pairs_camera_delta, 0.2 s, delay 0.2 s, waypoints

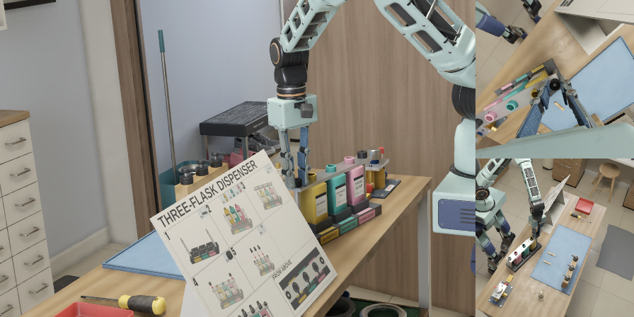R 131 41 1761, 8 96 28, -83 21 -51, 24. Base. Camera 694, -8 -96 -27

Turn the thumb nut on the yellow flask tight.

position x=+1 y=+2 z=+0 rotation rx=-0.2 ry=+0.6 rz=-0.1 grip=+16 | base forward=+0 left=+0 turn_left=+0.0
